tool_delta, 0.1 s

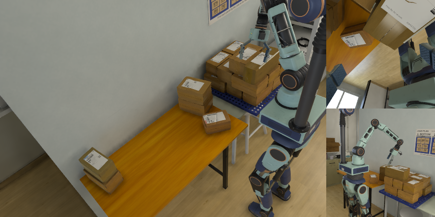R 390 930 1299, -27 87 -42, 95 30 0, 138. Base. Camera 2027, -11 68 72, 99 16 0

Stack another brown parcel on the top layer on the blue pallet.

R489485509494501483500 B500500500
